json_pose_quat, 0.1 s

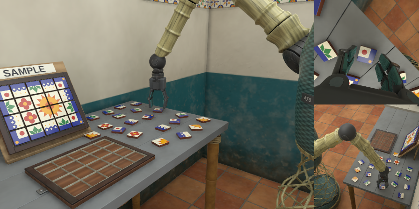R 608 -586 41, 0 0 -100, -94 33 0, 64. Base. Camera 723 670 410, -8 -96 -28, -100 9 -1
{"arm": {"position": [0.608, -0.586, 0.041], "rotation": [0.001, 0.579, -0.815, -0.001], "gripper": 0.064}, "base": [0.000, 0.000, 0.000]}

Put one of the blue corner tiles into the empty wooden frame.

{"arm": {"position": [0.609, -0.585, 0.028], "rotation": [0.000, 0.579, -0.815, 0.000]}}
